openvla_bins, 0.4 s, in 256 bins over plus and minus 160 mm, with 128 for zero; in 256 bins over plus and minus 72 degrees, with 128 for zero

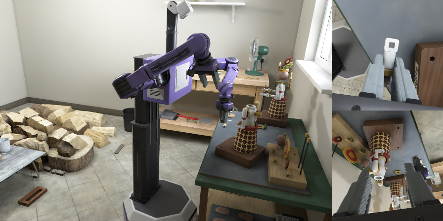R 197 -115 1157, 35 69 63, -79 -14 59, 50. L 354 60 1635, 4 92 39, 57 30 -76, 16. Base. Camera 750, 3 -94 -34

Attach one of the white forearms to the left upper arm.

128 128 128 128 128 128 136 129 117 97 124 185 142 0 128 128 128
